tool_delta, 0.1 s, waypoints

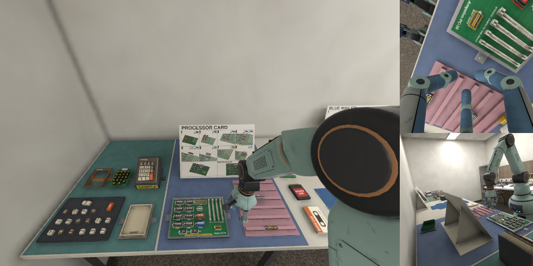R 166 624 329, -1 100 0, -3 0 100, 33, tips 0 -25 146, 21 12 146, -21 12 147. Base. Camera 690, 0 56 83, 100 0 0

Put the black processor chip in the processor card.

R402470500500499500500t500501500i500500500m501500500 B500500500
